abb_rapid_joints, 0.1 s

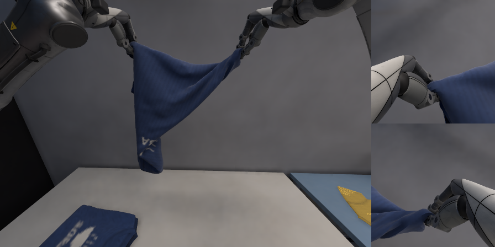R joints 93 62 -18 93 -120 82 -151, 629 -185 762, 68 19 -70, 68 18 71, 0, tips 17 39 135, 25 54 136, 9 57 138, -11 52 132. L joints 95 64 -34 114 55 -80 55, 628 166 762, 68 -19 -71, -68 19 -71, 0, tips 17 -41 135, 26 -54 136, 5 -52 135, -11 -52 131. Torso joints 746. Base. Head 0 20. Camera 149 0 685, 94 0 -34, 0 -100 0
T_ROB_R: MoveAbsJ [93.3,61.6,-18.0,93.4,-119.5,81.8,-150.7], vmax, fine, tool0;
T_ROB_R: g_MoveTo 0.0;
T_ROB_R: Set_thumb [16.6,39.4,135.3];
T_ROB_R: Set_index [25.2,54.0,135.6];
T_ROB_R: Set_middle [8.7,57.1,138.1];
T_ROB_R: Set_ring [-11.0,51.7,131.6];
T_ROB_L: MoveAbsJ [94.9,63.7,-33.6,114.0,55.3,-80.3,54.6], vmax, fine, tool0;
T_ROB_L: g_MoveTo 0.0;
T_ROB_L: Set_thumb [16.9,-40.9,134.6];
T_ROB_L: Set_index [26.4,-54.2,135.8];
T_ROB_L: Set_middle [5.0,-52.0,135.3];
T_ROB_L: Set_ring [-11.0,-51.6,131.5];
Set_torso [745.7];
Set_base [0.0,0.0,0.0];
Set_head [0.0,19.9];

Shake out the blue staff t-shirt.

T_ROB_R: Set_thumb [22.6,82.3,113.3];
T_ROB_R: Set_index [19.0,31.1,123.7];
T_ROB_R: Set_middle [5.0,40.2,128.5];
T_ROB_R: Set_ring [-11.0,51.9,131.6];
T_ROB_L: Set_thumb [21.9,-80.7,113.6];
T_ROB_L: Set_index [18.1,-30.0,123.7];
T_ROB_L: Set_middle [5.4,-39.9,128.2];
T_ROB_L: Set_ring [-11.0,-51.7,131.5];
Set_head [-0.1,19.9];
